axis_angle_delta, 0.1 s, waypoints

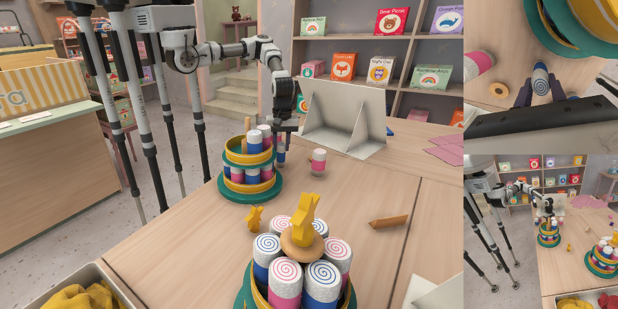R 633 86 841, 1 0 -100, -85 -53 -1, 32. Base. Camera 1026 -643 1274, -58 66 -49, 77 63 -6

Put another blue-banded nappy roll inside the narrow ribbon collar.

position: 0.0 0.0 1.0; rotation: 0.19 0.98 0.10 0.4; gripper: 2.9
base: 0.0 0.0 0.0
